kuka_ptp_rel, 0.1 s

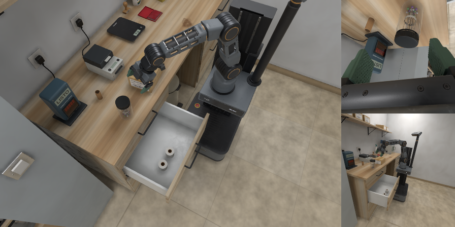R joints 37 10 89 -10 52 -15, 456 -334 1111, 29 -39 -87, 36 89 -28, 94. Torso joints 430. Camera 962 102 1964, -44 -23 -87, -46 89 0

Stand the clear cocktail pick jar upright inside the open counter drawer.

PTP_REL {A1 0.06, A2 1.43, A3 -0.35, A4 1.84, A5 -1.62, A6 3.52}
